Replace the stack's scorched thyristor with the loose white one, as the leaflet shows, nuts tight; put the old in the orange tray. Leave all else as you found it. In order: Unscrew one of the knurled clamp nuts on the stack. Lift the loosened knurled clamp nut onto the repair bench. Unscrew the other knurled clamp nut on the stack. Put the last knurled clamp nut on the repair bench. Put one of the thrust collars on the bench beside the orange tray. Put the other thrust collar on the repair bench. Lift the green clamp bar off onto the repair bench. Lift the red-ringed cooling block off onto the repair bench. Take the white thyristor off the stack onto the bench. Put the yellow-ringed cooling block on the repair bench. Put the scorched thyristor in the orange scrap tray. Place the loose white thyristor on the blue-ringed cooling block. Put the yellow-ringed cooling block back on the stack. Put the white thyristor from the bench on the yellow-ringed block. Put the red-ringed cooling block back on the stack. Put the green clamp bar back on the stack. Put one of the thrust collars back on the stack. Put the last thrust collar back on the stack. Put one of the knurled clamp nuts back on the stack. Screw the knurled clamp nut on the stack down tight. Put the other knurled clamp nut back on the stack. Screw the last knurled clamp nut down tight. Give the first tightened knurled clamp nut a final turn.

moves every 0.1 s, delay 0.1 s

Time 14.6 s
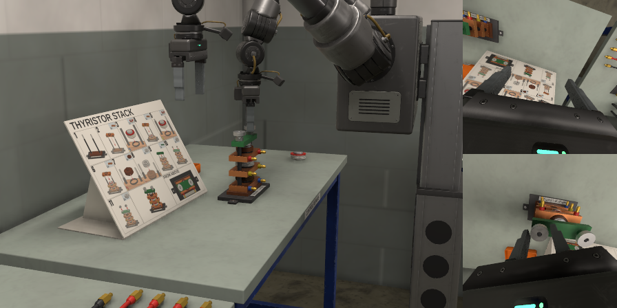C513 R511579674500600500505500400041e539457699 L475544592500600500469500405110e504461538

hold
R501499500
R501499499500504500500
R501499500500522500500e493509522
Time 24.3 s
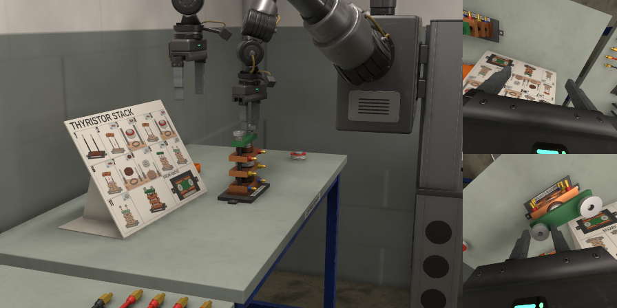C513 R511578675500600500433500426041e534464714 L475544593500600500469500405110e504461538

R501500499500559500500
R501500500500560500500e498505504
R500500500500560500500
R500500501500560500500
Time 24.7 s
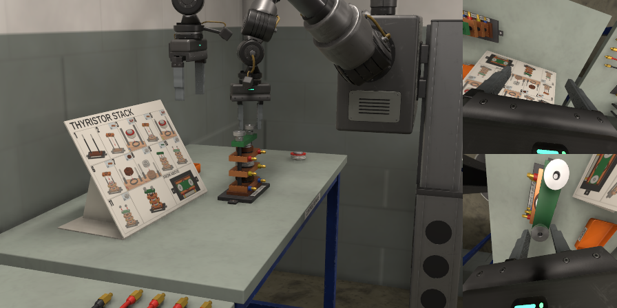C513 R511578674500600500400500497041e533468718 L475544592500600500469500405110e504461538

R500500500500560500500
R500500500500560500500e498505504
R500500499500560500500
R500500500500559500500
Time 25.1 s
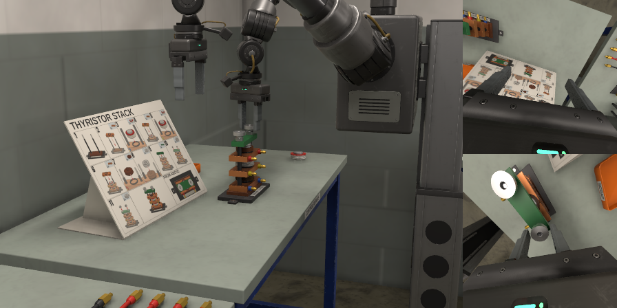C513 R511578674500600500429500571041e532470720 L475544593500600500469500405110e504461538

R500500500500559500500
R500500501500560500500e498506504
R500500500500560500500
R501500500500560500500
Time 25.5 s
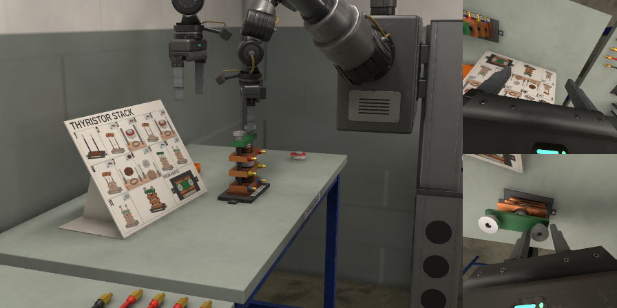C513 R511578674500600500503500600041e531473722 L475544593500600500469500405110e504461538

R501500499500559500500e497507504
R500500500500559500500
R500500500500559500500e498505503
R500500500500560500500
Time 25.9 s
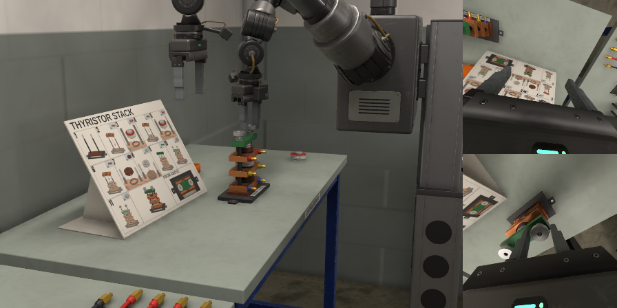C513 R511578674500600500574500567041e530475724 L475544593500600500469500405110e504461538

R500500500500560500500
R500500500500560500500e498506503
R500500501500560500500
R500499500500560500500
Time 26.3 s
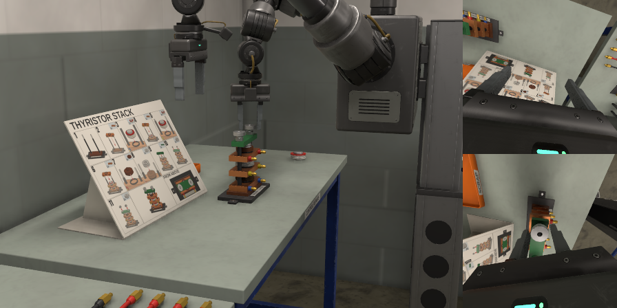C513 R511578674500600500600500493041e529478725 L475544593500600500469500405110e504461538

R500500500500560500500e498506504
R501500500500560500500
R501500500500560500500
R500500500499556500500e499504503
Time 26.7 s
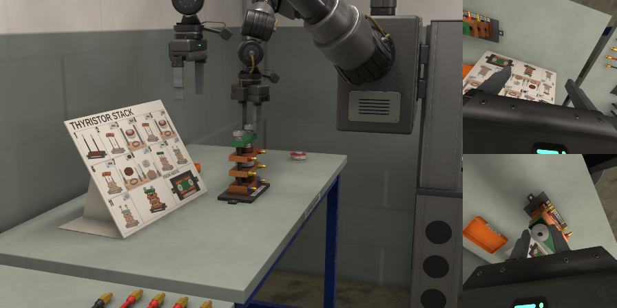C513 R511578674500600500563500422041e528480726 L475544593500600500469500405110e504461538

R500500500499537500500
R500500500500516500500
R501500500500503500500
R500500500500500500486
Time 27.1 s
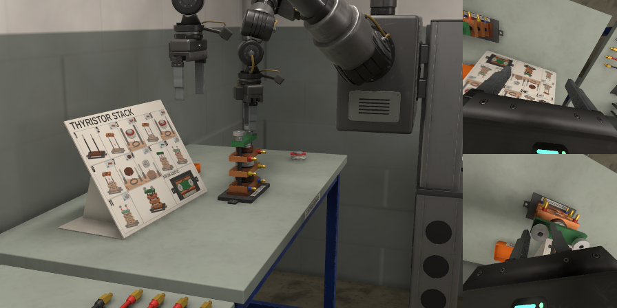C513 R511578674500600500525500403041e528481727 L475544593500600500469500405110e504461538

hold
hold
hold
R500500500500496500500
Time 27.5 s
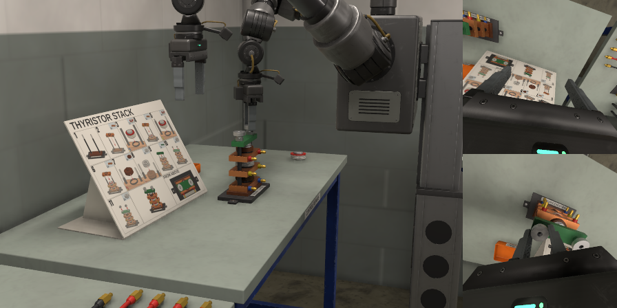C513 R511578674500600500525500403033e528481727 L475544593500600500469500405110e504461538

R500500500500477500500
R500500500500456500493
R500500500500444500504
R500500500500441500500e502493496
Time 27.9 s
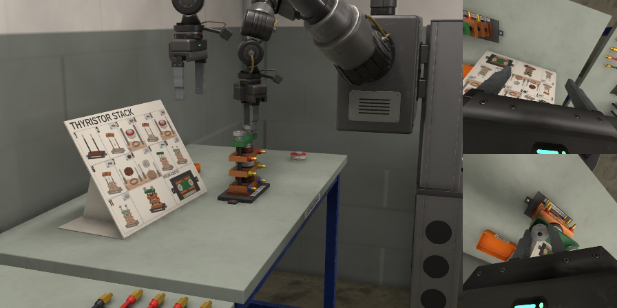C513 R511578674500600500560500420033e528481727 L475544593500600500469500405110e504461538

R500500500500441500500
R500500500500440500500
R500500500500440500500e502493496
R500500500500440500500
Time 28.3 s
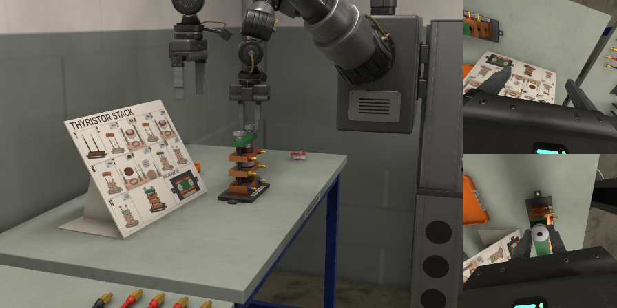C513 R511578674500600500599500487033e529479726 L475544593500600500469500405110e504461538

R500500500500441500500
R500500500500441500500e503493495
R500500500500440501500
R500500500500439501500
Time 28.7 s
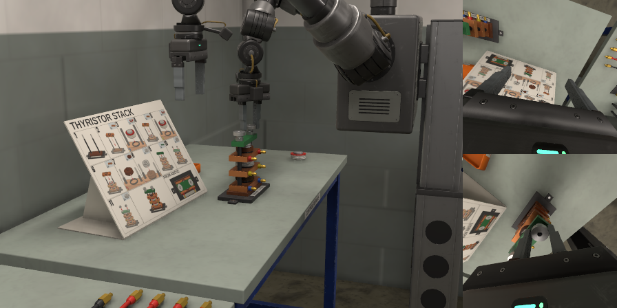C513 R511578674500600500578500563033e530476724 L475544593500600500469500405110e504461538

R500500500500440500500e502493495
R500500500500441500500
R500500500500440500500
R500500500500440500500e503493495
